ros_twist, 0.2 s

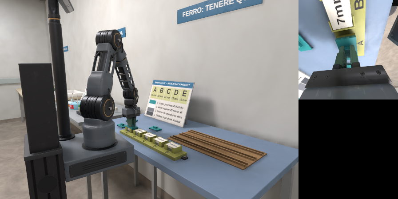R 313 192 54, 0 0 -100, -99 -11 0, 13. Base. Camera -182 -823 395, 52 84 -17, 85 -53 -2

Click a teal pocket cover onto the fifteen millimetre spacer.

twist: {linear: {x: -0.004, y: 0.001, z: 0.008}, angular: {x: 0.00, y: 0.00, z: 0.00}}
gripper: {position: 0.024}
cmd_vel: {linear: {x: 0.000, y: 0.000}, angular: {z: 0.00}}
